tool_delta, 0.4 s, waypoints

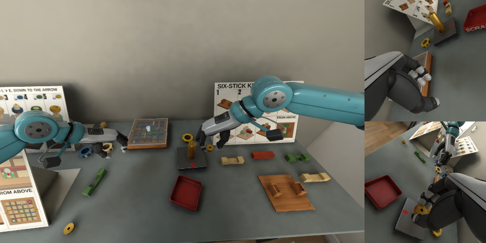R 94 332 253, 0 100 0, -99 0 11, 18, tips 16 29 124, 24 63 126, 6 62 125. L -251 393 276, 2 100 5, -81 5 -58, 38, tips 15 -21 124, 23 -73 126, 6 -73 126. Base. Head -14 41. Camera 500, 0 66 75, 100 0 0

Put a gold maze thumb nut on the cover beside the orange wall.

R500500500500500500485t501510497i499494498m500496499 L577628493497503518500t500500500i500500500m500500500 B500500500
